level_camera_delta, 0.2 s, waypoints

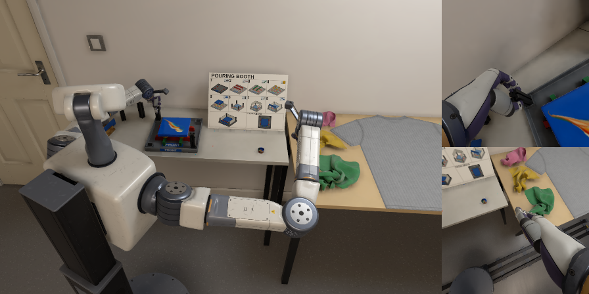R 240 792 898, -54 84 2, 68 42 60, 29, tips 55 104 74, 27 141 100, 4 153 102, -18 145 98, -40 123 85. L -356 953 1446, 0 100 2, -5 2 -100, 19, tips 15 -29 124, 24 -63 125, 7 -63 125, -10 -43 56, -22 -42 51. Base. Camera 1846, 0 65 76, 100 1 0

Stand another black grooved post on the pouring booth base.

R500500500i500502497m500499501r500500500 L500502500500500500485t500496499i500502499m500502499r500500500l501501500 B500500500
